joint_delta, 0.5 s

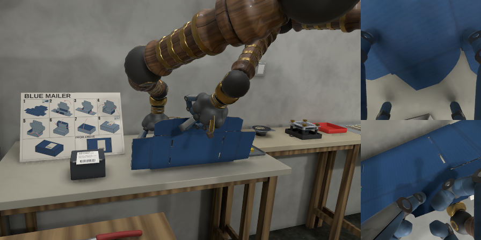R joints 0 97 -123 119 39 -91 116, 612 102 201, 77 -4 -64, 62 30 73, 14, tips 0 0 179, 34 0 132, 0 34 132, -34 0 133. L joints 22 70 -95 56 73 -73 47, 845 156 25, 5 1 -100, -98 -17 -5, 195, tips 0 110 178, 110 0 179, 0 -110 179, -110 0 179. Torso joints 450. Base. Camera -192 643 457, 84 -49 -24, -50 -87 5

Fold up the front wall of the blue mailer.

R534518466420460607430498t500501500i500500500m500500500r500500500 L511496489525478518522500t500500500m500500500r500500500 B500500500
